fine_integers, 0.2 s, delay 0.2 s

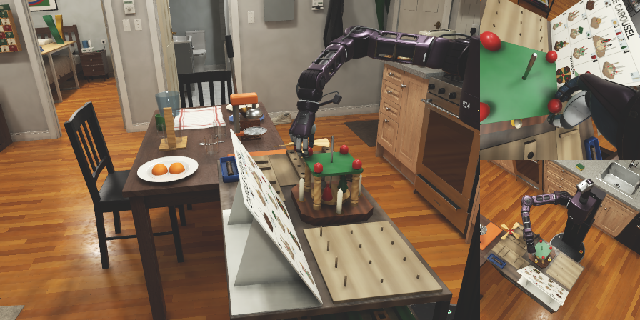R 524 -141 167, -16 -21 -96, 60 76 -26, 33, tips 12 17 104, 20 62 105, 5 63 105, -9 34 55, -19 34 49. Base. Camera 792 913 617, -5 -91 -40, -100 8 -5
52404,-14062,16664,-9937,-28652,3870,3322,1208,1660,10414,1956,6225,10520,486,6260,10482,-860,3407,5519,-1860,3380,4897,0,0,0

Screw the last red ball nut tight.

52352,-13975,16609,4339,-31168,4290,3354,1224,1667,10416,1954,6230,10518,485,6267,10478,-862,3406,5475,-1846,3380,4901,1,6,1
